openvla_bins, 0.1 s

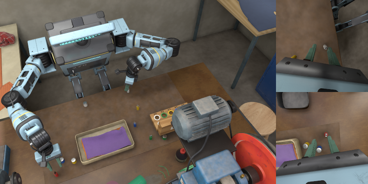R -409 368 1194, 12 78 61, -90 34 -26, 37. L -69 -35 1511, -24 58 78, 12 -78 62, 38. Base. Camera 1239, -1 -62 -78

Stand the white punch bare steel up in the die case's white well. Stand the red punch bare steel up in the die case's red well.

126 133 129 128 131 131 87 129 127 134 128 129 129 88 128 128 128
